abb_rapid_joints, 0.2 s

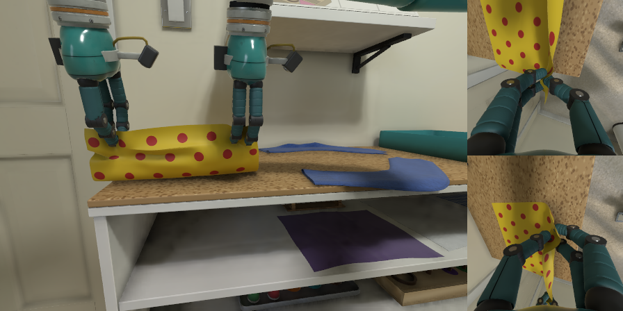R joints 117 56 -67 112 78 -93 -99, 538 -79 867, 34 0 -94, -94 -1 -34, 0, tips 0 0 145, 12 21 145, -12 8 148. L joints 119 65 -71 116 81 -89 79, 536 129 866, 34 1 -94, -94 -2 -34, 0, tips 0 5 147, 12 -5 148, -12 -6 148. Torso joints 320. Base. Camera 179 -14 896, 97 -14 -19, -15 -99 0
T_ROB_R: MoveAbsJ [117.4,56.4,-67.0,112.3,77.9,-92.9,-99.3], vmax, fine, tool0;
T_ROB_R: g_MoveTo 0.0;
T_ROB_R: Set_thumb [0.0,0.3,144.8];
T_ROB_R: Set_index [11.5,21.2,145.4];
T_ROB_R: Set_middle [-11.5,8.1,148.0];
T_ROB_L: MoveAbsJ [118.7,65.5,-70.7,116.0,80.8,-88.9,79.1], vmax, fine, tool0;
T_ROB_L: g_MoveTo 0.0;
T_ROB_L: Set_thumb [0.0,4.8,146.7];
T_ROB_L: Set_index [11.5,-5.2,148.0];
T_ROB_L: Set_middle [-11.5,-5.9,147.9];
Set_torso [320.3];
Set_base [0.0,0.0,0.0];

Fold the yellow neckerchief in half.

T_ROB_R: MoveAbsJ [119.9,52.9,-65.9,97.1,85.1,-95.3,-110.3], vmax, fine, tool0;
T_ROB_R: Set_thumb [0.0,8.0,141.3];
T_ROB_R: Set_index [11.5,21.1,145.5];
T_ROB_R: Set_middle [-11.5,-3.2,143.2];
T_ROB_L: MoveAbsJ [120.8,61.4,-69.6,100.5,88.5,-92.1,67.8], vmax, fine, tool0;
T_ROB_L: Set_thumb [0.0,-6.8,141.4];
T_ROB_L: Set_index [11.5,5.2,143.4];
T_ROB_L: Set_middle [-11.5,3.8,144.2];
Set_base [0.0,0.2,0.0];
